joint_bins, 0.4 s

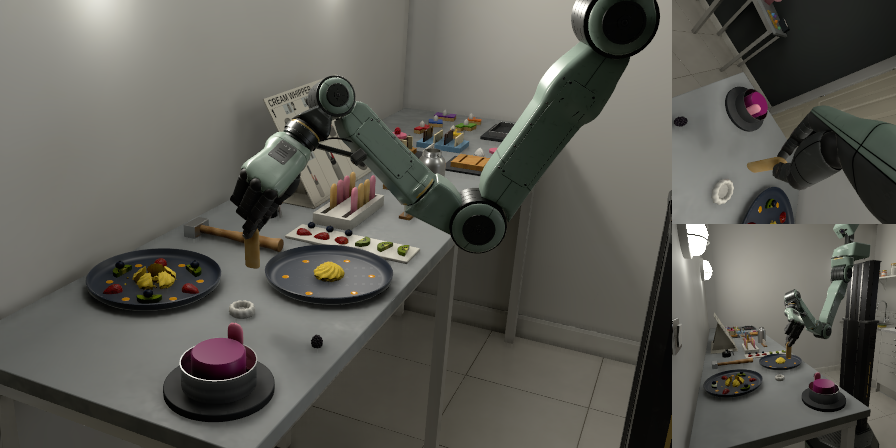R joints -17 22 112 30 -95 -64, 602 272 187, 43 5 -90, 4 100 7, 0, tips 20 44 149, 22 69 150, 8 54 78, -14 50 69. Torso joints 731. Base. Camera 35 1364 672, 33 -87 -36, -93 -37 3

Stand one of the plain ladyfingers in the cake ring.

104 149 90 147 128 98 0 128 128 128 128 128 128 128 128 128 128 128 128 128 128 128 128
